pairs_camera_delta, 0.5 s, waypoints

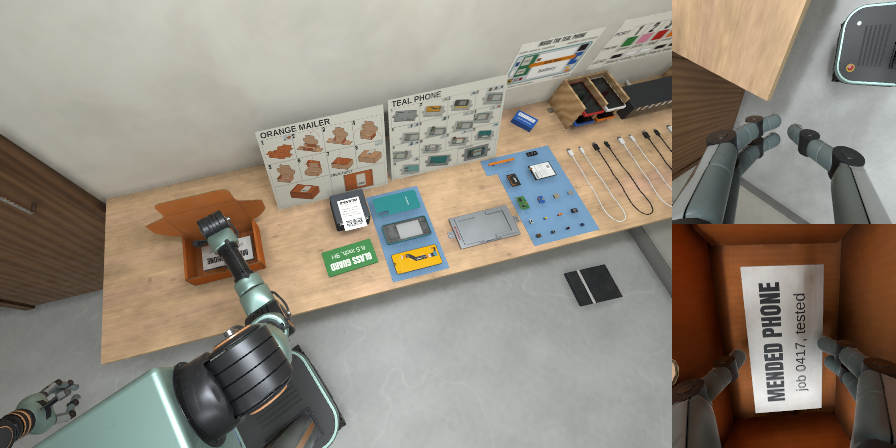R -368 94 1121, -14 38 92, -25 -91 33, 81, tips 0 -51 146, 12 43 146, -12 52 146. L -695 449 865, -6 11 99, 56 82 -6, 6, tips 0 12 145, 12 -11 146, -12 -11 147. Base. Camera 1094, -3 -39 -92

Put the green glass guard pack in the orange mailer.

R: position x=+17 y=-30 z=-84 rotation rx=-0.8 ry=+1.2 rz=-0.1 grip=+20 thumb thumb_x=+0 thumb_y=-9 thumb_z=+0 index index_x=+0 index_y=+16 index_z=+0 middle middle_x=+0 middle_y=+7 middle_z=+0 | L: position x=+0 y=+0 z=+0 rotation rx=+0.0 ry=-0.1 rz=+0.0 grip=+1 thumb thumb_x=+0 thumb_y=+0 thumb_z=+1 index index_x=+0 index_y=+0 index_z=+1 middle middle_x=+0 middle_y=+0 middle_z=+0 | base forward=+0 left=+0 turn_left=+0.0
